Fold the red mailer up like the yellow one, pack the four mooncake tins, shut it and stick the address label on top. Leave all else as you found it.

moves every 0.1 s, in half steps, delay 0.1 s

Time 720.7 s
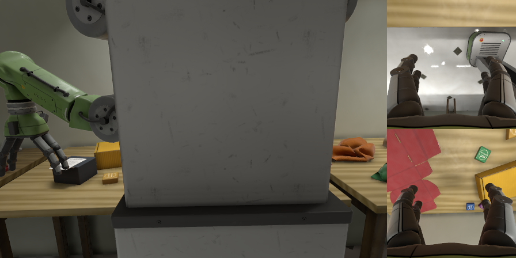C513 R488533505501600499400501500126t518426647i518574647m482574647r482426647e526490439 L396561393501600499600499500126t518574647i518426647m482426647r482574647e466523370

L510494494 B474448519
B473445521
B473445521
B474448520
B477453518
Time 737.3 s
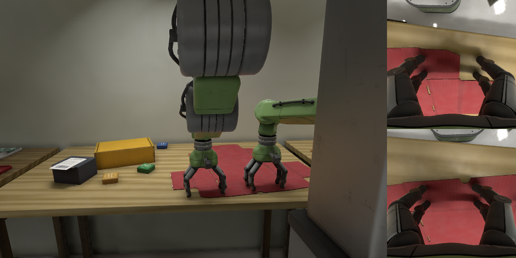C513 R560599442500600500401500489089t518444647i518549647m482556647r482446647e595514376 L506599435502600501401502489098t518555646i518442646m482440646r482555646e507518360

Ri500514499 Li500507501
R502506495t500504500i500501500m500497500r500505500 L497504497t500499500i500508501r500496500
R522486500499500503500t500510500i500489500m500491500r500509500 L495494498500498500500t500493500i500511501m500511501r500491500
R548468507498498505500t500513497m500487499r500512497 L495482498500498496500t500489500i500514501m500514501r500487498
R573474516499498507500t500509498i500488500m500487496r500512493 L496480501501498493500i500513496m500513498r500487494
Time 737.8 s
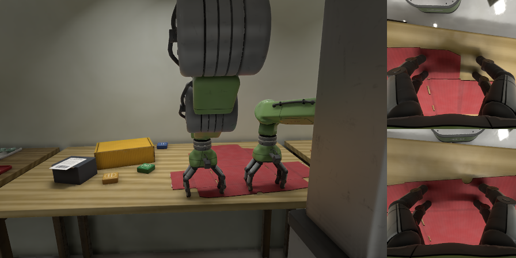C513 R563597442499600500401499488088t518451647i518555646m482551646r482451647e597514375 L506599435503600501401503488087t518552647i518449647m482447647r482550646e507518360

R592498519497498510500i500488495m500487490r500513488 L499490503501498491500t500494500i500512491m500512493r500487489
R599512523497498510500t500502498i500487491m500487485r500512486 L500506504501496487500t500497498i500513485m500512487r500488486
R602514524499498509500t500506493i500487486m500491488r500504493 L500518504503496486500t500496495i500510487m500512486r500496493
R599516523499498509500t500510488i500490488m500497493r500503495 L499518503501498491500t500493491i500503493m500504493r500497494
R592516521501498508500t500510488i500496493m500499498 L500516500t500491488i500502497m500503495r500498497
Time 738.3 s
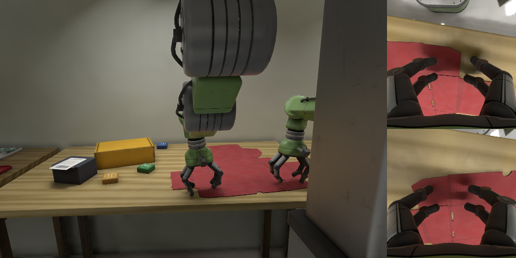C513 R588597448489599498402489486057t518461640i518535636m482531631r482468632e604515376 L505599436513599502402513485057t518542643i518469632m482468633r482533633e505518361

R556516512500498504500t500503496i500497497 L502516499t500488492i500503499m500502499r500496498
R518518502t500499499i500499499 L501514497t500486499i500515494m500515494r500485495
R499520498t500499499 L501512497t500481497i500526487m500526487r500474488
R495518498t500502497 L501512497t500482492i500527485m500528484r500473485
R497510499t500501501i500497499m500497499r500503499 L501512497t500509497i500489505m500489504r500511504
